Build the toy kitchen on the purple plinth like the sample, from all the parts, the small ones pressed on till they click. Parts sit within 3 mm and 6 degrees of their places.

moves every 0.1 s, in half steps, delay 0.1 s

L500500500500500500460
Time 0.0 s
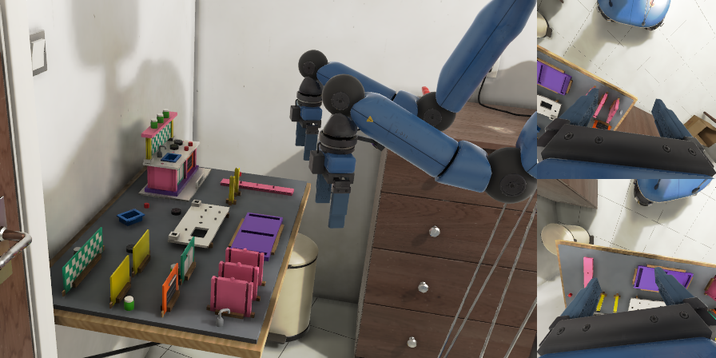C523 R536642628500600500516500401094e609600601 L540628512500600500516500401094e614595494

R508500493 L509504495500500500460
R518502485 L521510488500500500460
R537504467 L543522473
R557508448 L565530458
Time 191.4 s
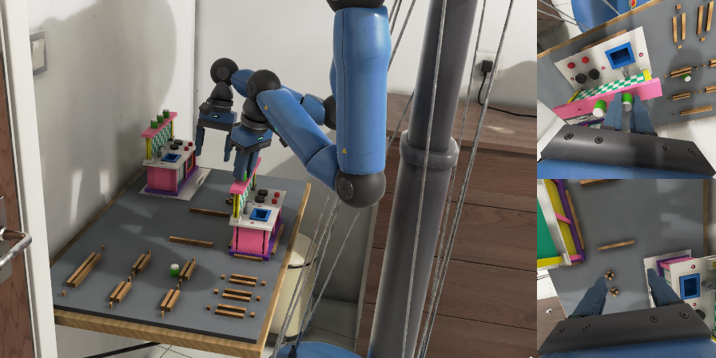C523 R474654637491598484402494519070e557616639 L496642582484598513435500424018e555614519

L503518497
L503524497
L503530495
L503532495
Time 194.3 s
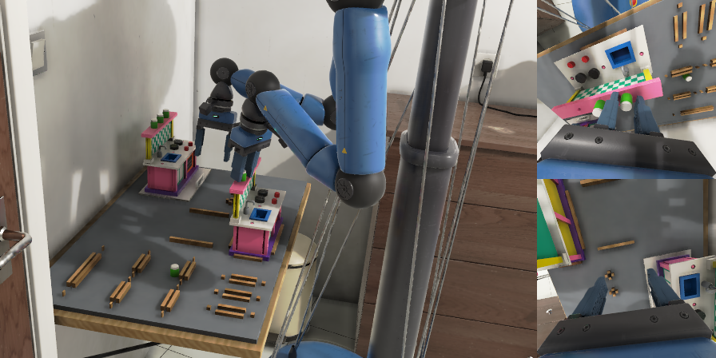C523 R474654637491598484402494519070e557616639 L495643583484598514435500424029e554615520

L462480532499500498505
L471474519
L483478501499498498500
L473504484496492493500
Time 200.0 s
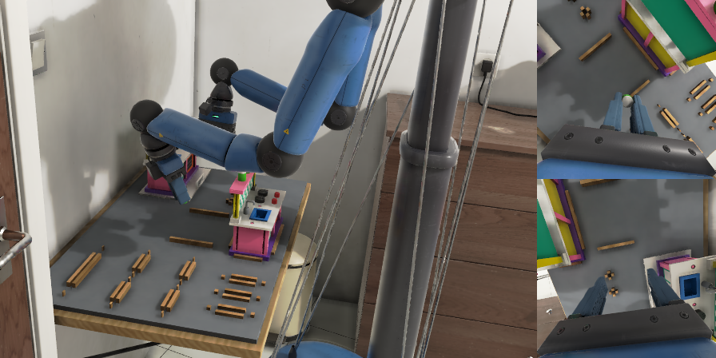C523 R474654637491598484402494519070e557616639 L462660586531593519552500415018e517612543

L540464547502464499500
L546464539500462500500
L554464533500462500500
L561464529502464499500
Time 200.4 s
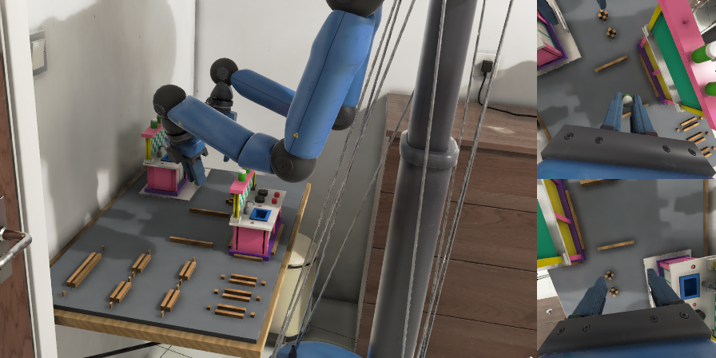C523 R474654637491598484402494519070e557616639 L471652596525593527574500433018e525614542

L567464527502464499500
L569462525500464500500
L569462523500462500500
L568466521502464499500
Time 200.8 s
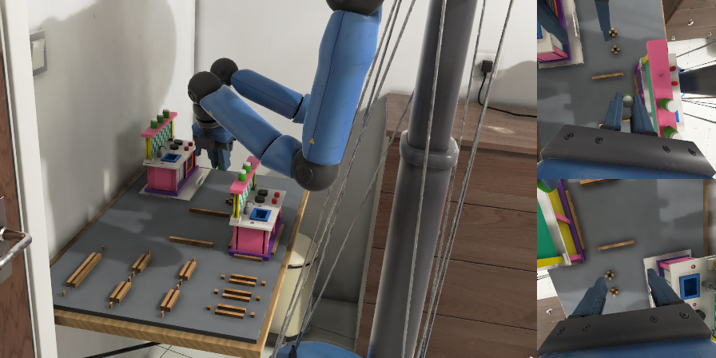C523 R474654637491598484402494519070e557616639 L485643602516593533590501456018e536616538

L561472519502468499500
L550480515500472497500
L532494510502482499500
L515508505500492500500
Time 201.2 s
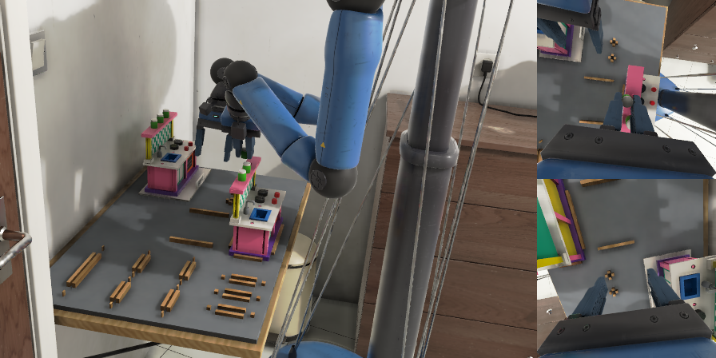C523 R474654637491598484402494519070e557616639 L498637606507593536598500479018e544616532

L505514503
L500512500
L500508500
L500504500
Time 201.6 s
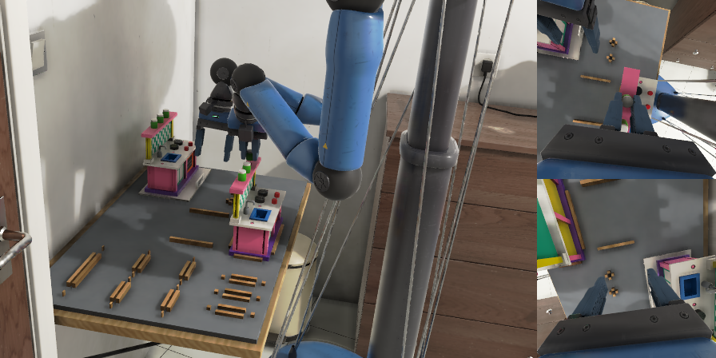C523 R474654637491598484402494519070e557616639 L500639607506593537599500483018e545616530

L500502500
hold
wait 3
L503502500
L506506500
